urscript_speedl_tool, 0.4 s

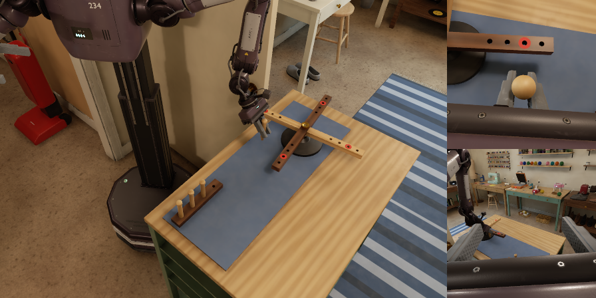R -499 495 713, 99 7 -9, -9 -5 -99, 110. L 154 930 915, 48 80 -35, -59 0 -80, 15. Base. Camera 1087, 0 74 67, 100 0 0

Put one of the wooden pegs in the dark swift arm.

speedl(in_tool([0.000, 0.000, 0.001, 0.00, 0.00, 0.00]), a=5) # right
rq_move(0) # right
speedl(in_tool([0.057, -0.239, 0.020, 0.37, 0.02, -0.51]), a=5) # left
rq_move(255) # left
set_base([0.000, 0.000, 0.000])
